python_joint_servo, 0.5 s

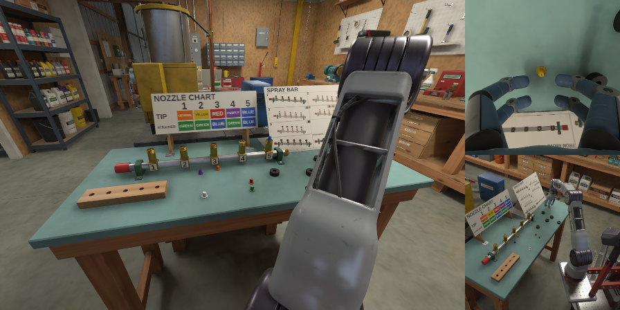R joints 82 39 67 4 71 -137, 434 -677 33, 7 -4 -100, 58 81 1, 36, tips 18 -26 130, 18 26 131, -18 26 130, -18 -26 131. Torso joints 225. Base. Head -47 27. Camera 312 123 366, 61 -65 -46, -73 -68 0
arm.servo_j([1.429, 0.687, 1.161, 0.071, 1.239, -2.397])
arm.gripper.move(0.036)
arm.move_thumb(0.018, -0.026, 0.130)
arm.move_index(0.018, 0.026, 0.131)
arm.move_middle(-0.018, 0.026, 0.130)
arm.move_ring(-0.018, -0.026, 0.131)
torso.move(0.225)
base.move(0.000, 0.000, 0.000)
head.move(-0.818, 0.480)

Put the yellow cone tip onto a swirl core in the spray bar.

arm.servo_j([1.428, 0.708, 1.197, 0.072, 1.182, -2.400])
arm.gripper.move(0.023)
arm.move_thumb(0.018, -0.020, 0.130)
arm.move_index(0.018, 0.018, 0.131)
arm.move_middle(-0.018, 0.018, 0.130)
arm.move_ring(-0.018, -0.018, 0.131)
